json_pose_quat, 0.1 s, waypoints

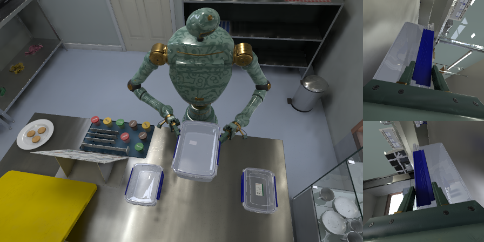R 411 -115 102, 87 48 0, 0 1 -100, 41. L 439 137 104, 76 -65 0, 0 -1 100, 41. Base. Camera 1062 34 1204, -57 -10 -82, -9 99 -7
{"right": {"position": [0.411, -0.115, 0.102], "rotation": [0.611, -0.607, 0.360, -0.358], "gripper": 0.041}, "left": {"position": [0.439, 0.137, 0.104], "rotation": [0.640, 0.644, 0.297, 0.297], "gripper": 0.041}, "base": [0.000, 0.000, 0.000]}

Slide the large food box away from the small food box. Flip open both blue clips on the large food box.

{"right": {"position": [0.410, -0.117, 0.101], "rotation": [0.606, -0.608, 0.363, -0.362], "gripper": 0.031}, "left": {"position": [0.438, 0.139, 0.104], "rotation": [0.636, 0.648, 0.295, 0.299], "gripper": 0.032}}
